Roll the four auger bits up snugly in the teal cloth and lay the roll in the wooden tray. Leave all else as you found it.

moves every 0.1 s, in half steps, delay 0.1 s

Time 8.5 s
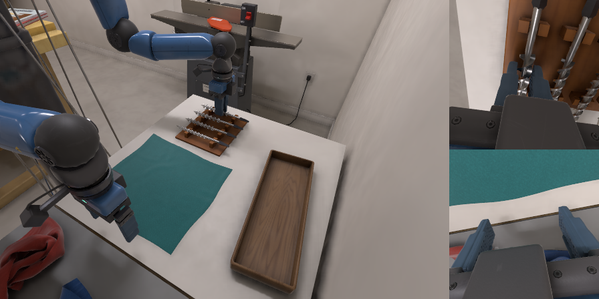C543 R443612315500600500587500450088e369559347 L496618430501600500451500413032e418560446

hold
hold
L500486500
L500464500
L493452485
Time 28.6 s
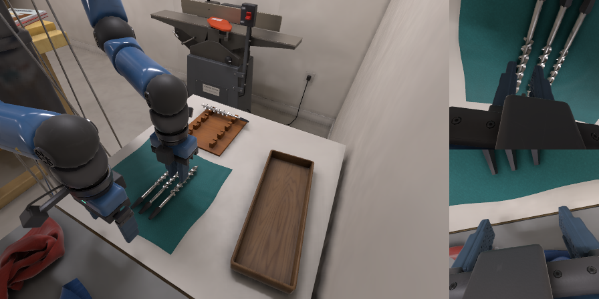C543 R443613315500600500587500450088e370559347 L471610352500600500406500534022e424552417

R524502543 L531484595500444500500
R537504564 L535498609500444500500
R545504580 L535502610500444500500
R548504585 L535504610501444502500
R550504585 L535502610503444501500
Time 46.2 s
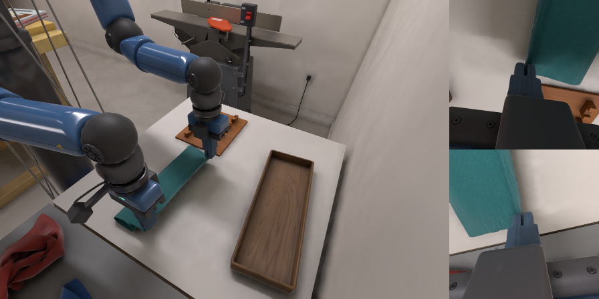C543 R460616316507600496586492450002e380555345 L491616370506600496414508550002e427555426

R492530502 L493530504
R489526506498500501514 L490526507499500498514
L495516504
R497506499 L501506502
R503500497 L506498498
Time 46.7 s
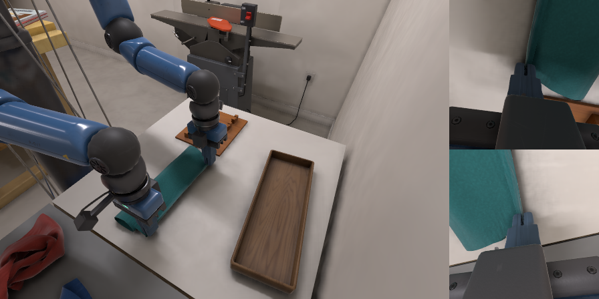C543 R459621317507600496586492450016e379555345 L490621371507600495414509550014e426555427

R507492496 L507492496
R509476495501500502500 L506474494503500501500
R506458494 L501454491503500503500
R503438489 L481438485
R496424480499500496500 L457430478500500500520
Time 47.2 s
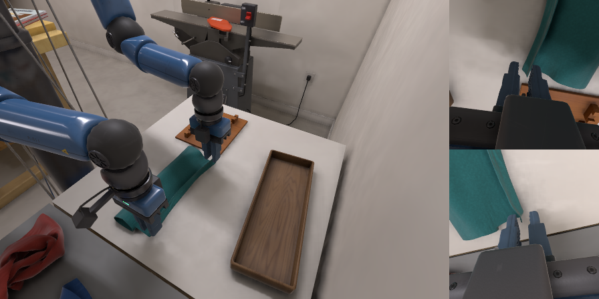C543 R461612315506600496586492450016e382554344 L490612368506600496414507550016e427554425

R491416471498500492500 L443428472497500497500
R485416467495500491500 L433430469496500495500
R487416464493500490500 L431434468499500496500
R488416464492500488500 L433434467499500496500
R489418466494500489500 L435436468496500495500
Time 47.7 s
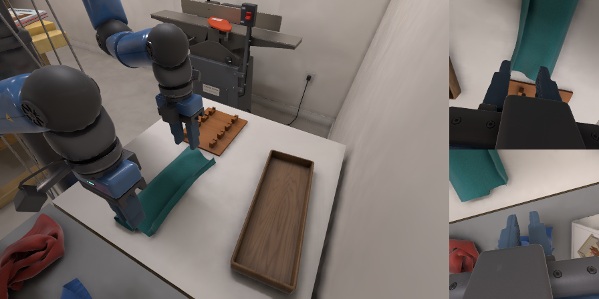C543 R458589306516598491585481451016e379555342 L472592360510599494414512550036e420556424

R488422468495500491500 L438440470496500495500
R491438473495500491500 L448450475
R494456481496500495500 L463464482497500499500
R497478490 L480482492
R499494498
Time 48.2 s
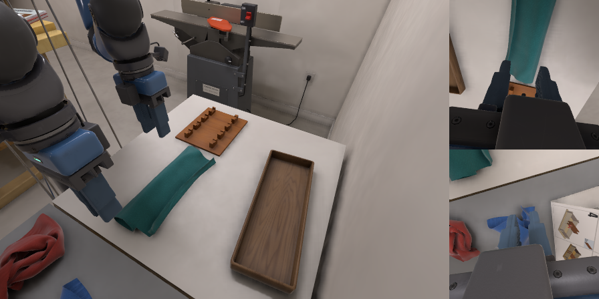C543 R455574299522597487584474452016e380554339 L460581354514599492415516549036e416556422

hold
hold
R500500500499500498500
L500498500
hold
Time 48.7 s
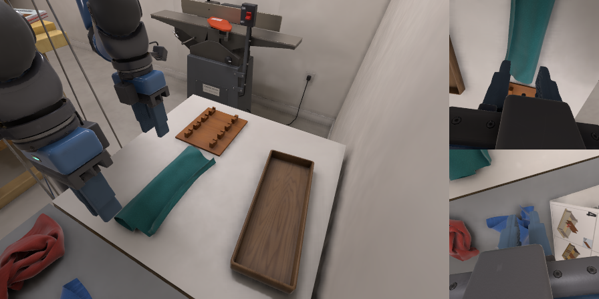C543 R456574299523597487584474452016e379554340 L460581354513599492414516549036e416556422

L499498498
hold
hold
hold
R498502501 L500502500
R498512501e502514499 L500512500e499514498
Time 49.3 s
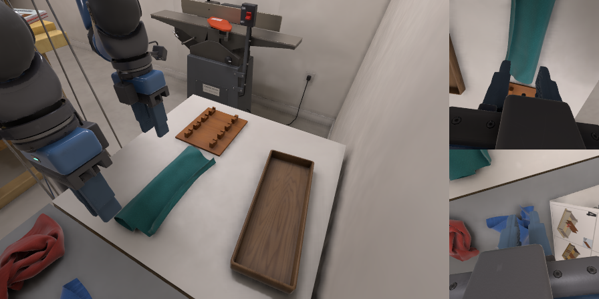C543 R456574299523597487584474452016e379555340 L460581354513599492415516549036e416556422

R500528500e502530499 L500528500e501530497
R500540500e502540499 L500540500e500540500
R502548499e498542501 L500548500e499542503
R500552500e497542503 L500552500e497542503
R500544500e498540501 L500544500e498540501
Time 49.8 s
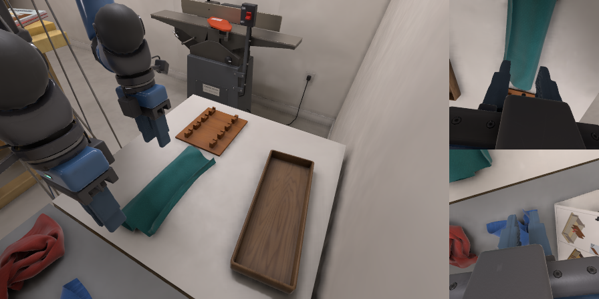C543 R456585299523597487584474452016e379565340 L460591354513599492415516549036e416566422

R500538500e502538499 L499538503e500540500
R500536500e502540499 L499536503e500540500
R500538500e500540500 L500540500e500540500
R500538500e502540499 L500538500e499540498
R500538500e500540500 L500538500e499540498
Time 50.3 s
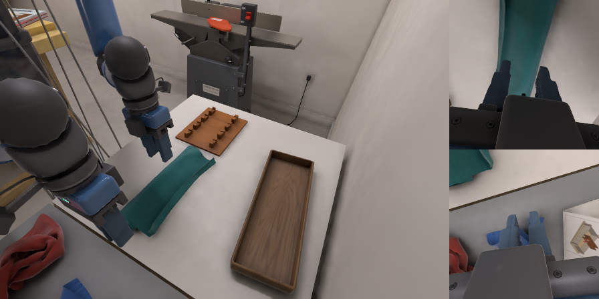C543 R456596299523596487584474452016e379576340 L460602354513599492415516549036e416578422

R500538500e502540499 L500538500e499540498
R498536501e502540499 L500536500e501540497
R498528501e506538498 L500528500e503538495
R500514500e506522498 L500514500e501524496
hold
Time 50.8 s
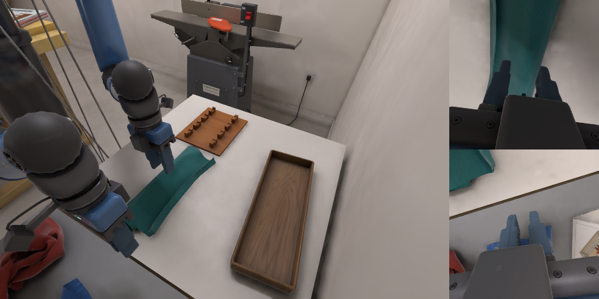C543 R455605299523597487584474452016e379586339 L460612354513599492414516549036e416588422

hold
R499500503
hold
hold
L499510503503500501500
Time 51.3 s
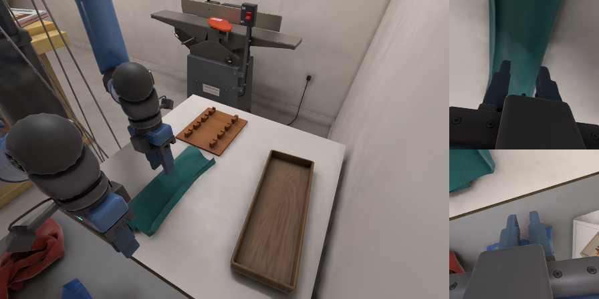C543 R455605299523596487584474452016e379586340 L460612354513599492415516549036e416587422

L497522503504500505500
L499526503504500505500
L501524502
L498522501
L498518501
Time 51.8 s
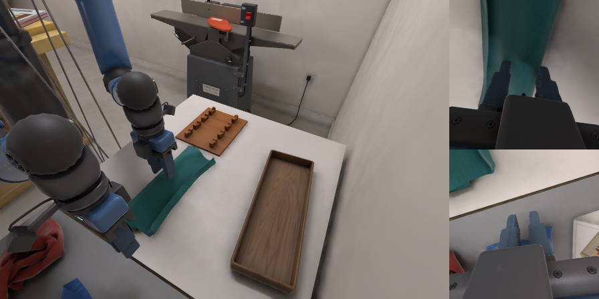C543 R456605299523597487584474452016e379586340 L460617354511599494414512550036e416588423

L498514501
L500508500
L500504500
hold
L500500500500500500490
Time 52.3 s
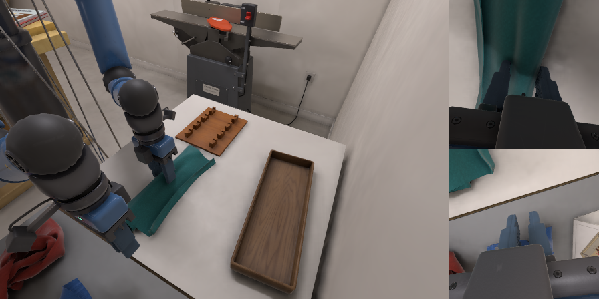C543 R456605299523597487584474452016e379586340 L460620354511599494414512550036e416588423

L500500500500500500490
L500500500500500500490
hold
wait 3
L500500500500500500490
L500500500500500500490
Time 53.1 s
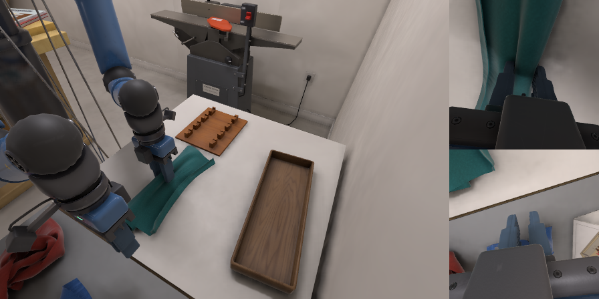C543 R455605299523596487584474452016e379586340 L460620354511599494414512550024e416588423

L500504500500500500490
L501502502500500500490
L499502503500498500490
hold
hold
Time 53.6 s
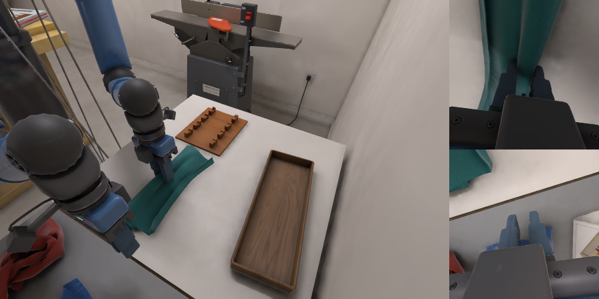C543 R455605299523597487584474452016e379586340 L460620354511599494414513549022e416588423

L500500500
L500490500499500498500
L502476499
L507464496498500494500
L518458492496500493500
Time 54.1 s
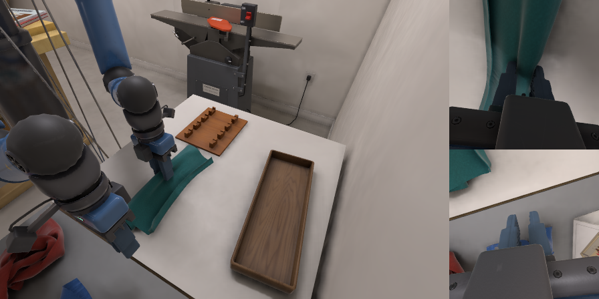C543 R456605299523597487584474452016e379586340 L460617354512599493414514549022e416588422

L539454483495500491500
L562452476494500489500
L576460476494496487500
L584472481494492487500
L589486488494490489500
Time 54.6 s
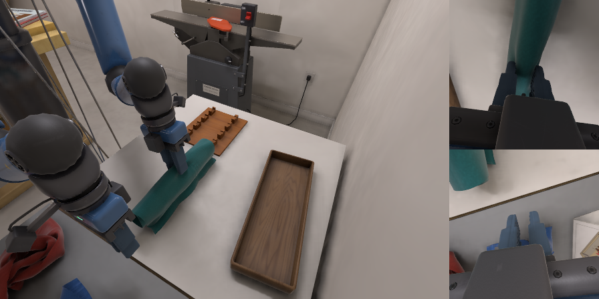C543 R456605299523597487584474452016e379586340 L475606349522597489415524546022e424583415

L590494492495486491500
L591498494495486491500
L589500495495486491500
L574500495498488492500
L554498497498492494500
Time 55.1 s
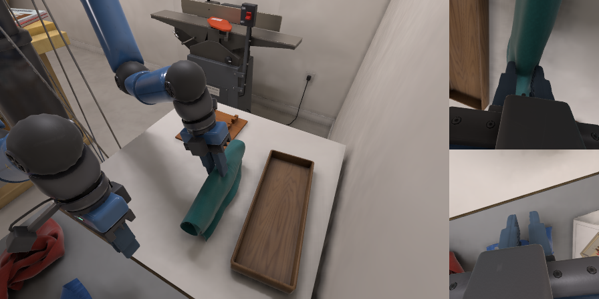C543 R456605299523597487584474452016e379586340 L500606347530595489412532535022e435577410

L527496500499496496500
hold
L498496501
hold
hold
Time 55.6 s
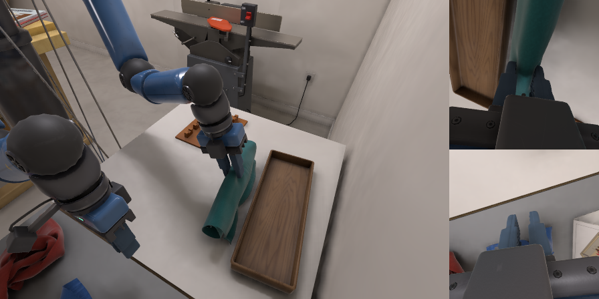C543 R456605299523597487584474452016e379586340 L506606346532594489412534532022e436576410

hold
hold
hold
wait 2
L498498501
hold
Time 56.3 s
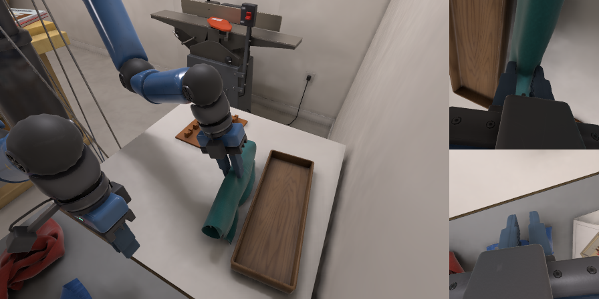C543 R456605299523597487584474452016e379586340 L506606346532594489412534532022e436576410

hold
hold
hold
L521496493
L545496483
L557496480
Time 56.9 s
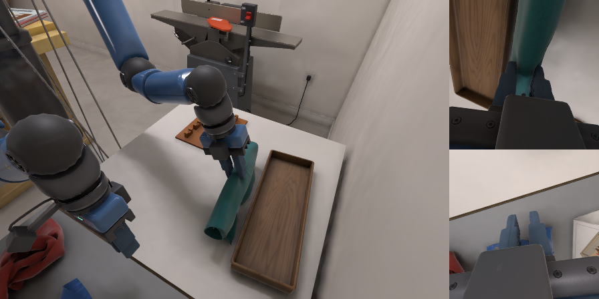C543 R455605299523596487584474452016e379586340 L510606345532594489412534532022e439573407

L557498480497502499500
L557498480
L557500480500502500500
L548516480
L541532485499500498500
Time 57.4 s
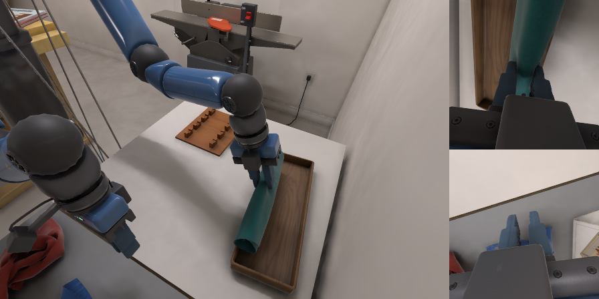C543 R456605299523597487584474452016e379586340 L526608339531594489412533534022e450561401

L539532485
L537522486
L524516490
L510514497
L502514499
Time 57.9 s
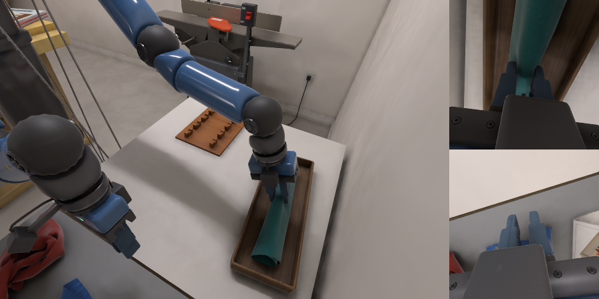C543 R456605299523597487584474452016e379586340 L534616336532594488412534533022e457550397

L500514500
L500510500
hold
hold
L500506500501500502510
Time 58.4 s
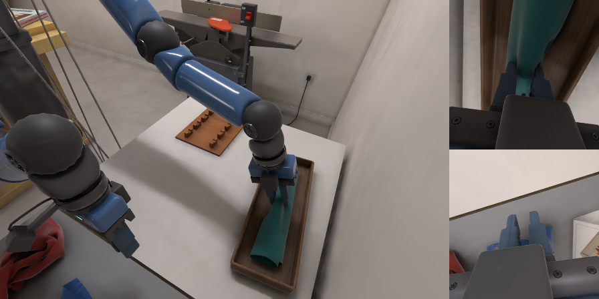C543 R455605299523596487584474452016e379586340 L534618336533594488412535533022e458548396

L500506500501500502507
L501506502
L502502499500500500505
L502496499
L498492501500500500515
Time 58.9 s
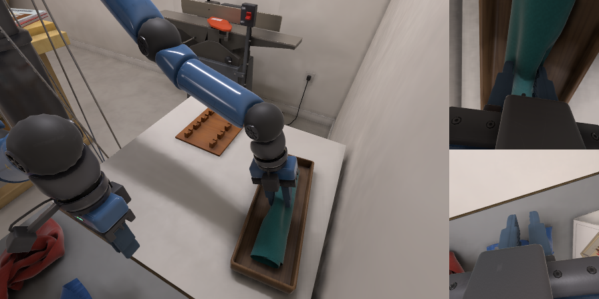C543 R456605299523597487584474452016e379586340 L535618335532594488412534533029e459546396

L492480502
L487468506
L480454517
L472442530
L463448554
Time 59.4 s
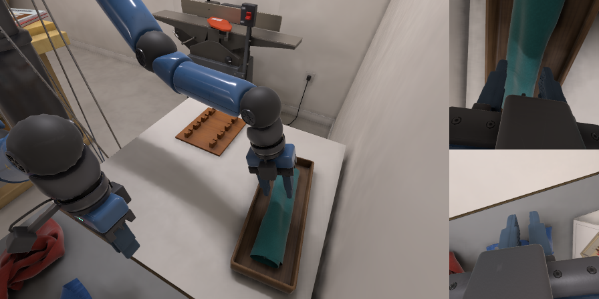C543 R456605299523597487584474452016e379586340 L530608339532594488412534533044e453558401

L458460572
L459468580
L460470580
L467476567
L474482550
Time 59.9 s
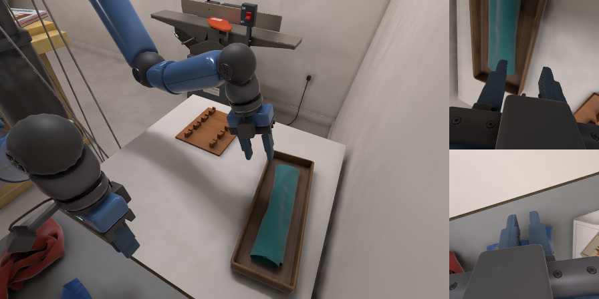C543 R456605300523597487584474452016e379586340 L520598359532594488412534533044e444573414

L485490526
hold
hold
hold
hold
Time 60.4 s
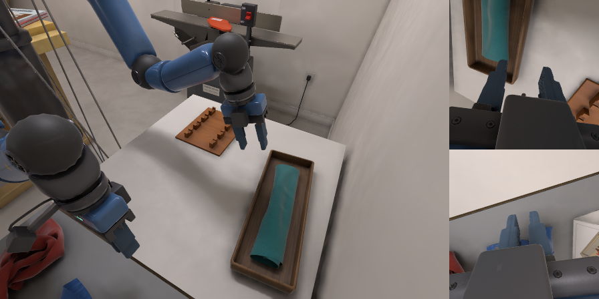C543 R456605299523597487584474452016e379586340 L518597362532594488412534533044e443575415

hold
hold
hold
hold
hold
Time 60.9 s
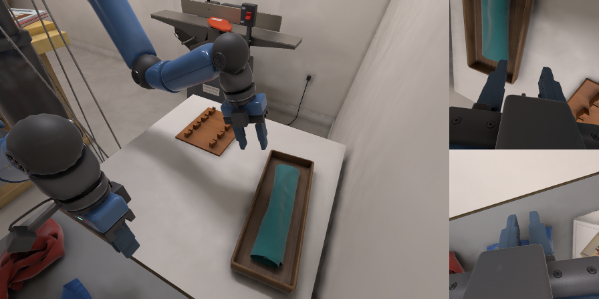C543 R456605299523597487584474452016e379586340 L518597362532594488412534533044e443575415

hold
hold
hold
hold
hold
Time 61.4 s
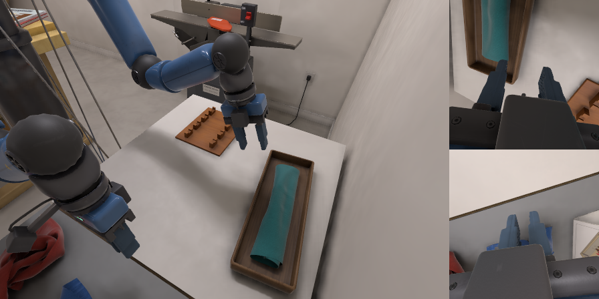C543 R456605299523597487584474452016e379586340 L518597362532594488412534533044e443575415

done
